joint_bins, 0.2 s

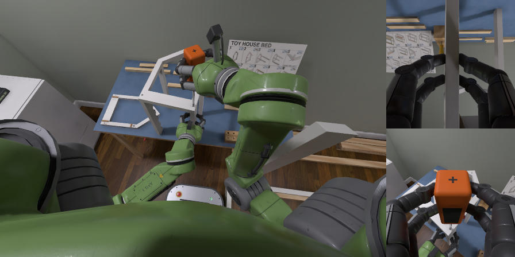R joints -39 -21 75 116 46 -135 139, 409 47 528, 74 51 -44, 58 -82 3, 34, tips 19 -22 144, 18 28 147, -18 27 146, -18 -24 143. L joints -50 -41 30 127 -15 -87 -22, 411 47 245, 85 -4 -52, 6 100 1, 10, tips 19 14 146, 18 -12 145, -18 -13 145, -18 13 146. Torso joints 747. Base. Camera 91 8 813, 44 6 -90, 13 -99 0

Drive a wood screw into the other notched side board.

128 128 126 129 127 130 127 39 128 128 128 128 128 128 128 128 128 128 128 128 127 129 128 126 127 125 132 1 128 128 128 128 128 128 128 128 128 128 128 128 128 128 128 128
